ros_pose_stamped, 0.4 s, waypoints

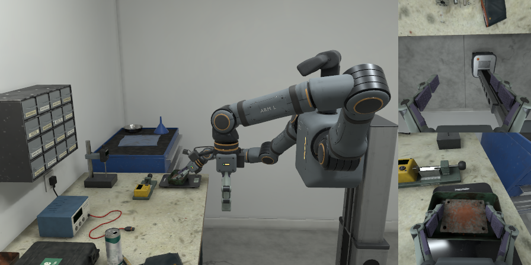R 664 -555 40, 78 -12 -62, -15 -99 0, 89. L 402 336 339, 0 0 -100, 0 -100 0, 106. Camera 407 1204 767, 7 -96 -26, -100 -7 -2
right_pose: {position: {x: 0.6641, y: -0.5552, z: 0.0400}, orientation: {x: 0.896, y: -0.069, z: 0.437, w: 0.032}}
right_gripper: {position: 0.0895}
left_pose: {position: {x: 0.4024, y: 0.3358, z: 0.3389}, orientation: {x: -1.000, y: 0.000, z: 0.001, w: 0.001}}
left_gripper: {position: 0.1060}

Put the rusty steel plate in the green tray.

right_pose: {position: {x: 0.6631, y: -0.5544, z: 0.0324}, orientation: {x: 0.898, y: -0.067, z: 0.434, w: 0.033}}
right_gripper: {position: 0.0796}
left_pose: {position: {x: 0.4022, y: 0.3360, z: 0.3389}, orientation: {x: -1.000, y: 0.000, z: 0.001, w: 0.000}}
